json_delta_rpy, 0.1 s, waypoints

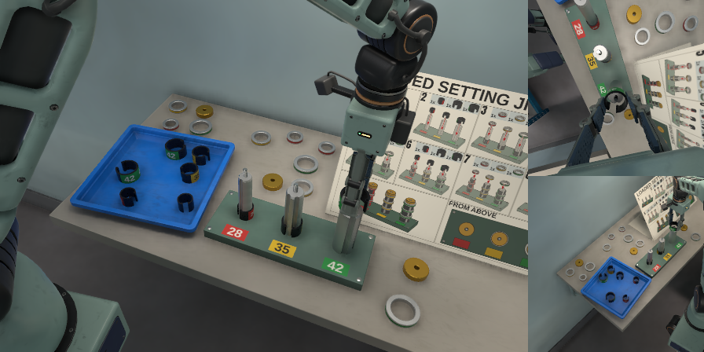R 360 -387 162, 0 -1 -100, 98 -22 0, 45. Base. Camera -133 -333 653, 70 14 -70, 22 -98 2

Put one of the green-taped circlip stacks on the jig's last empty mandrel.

{"arm": {"position": {"x": 0.0, "y": 0.0, "z": -2.0}, "grip": 0.26}, "base": {"forward": 0.7, "left": 0.0, "turn_left": 0.0}}
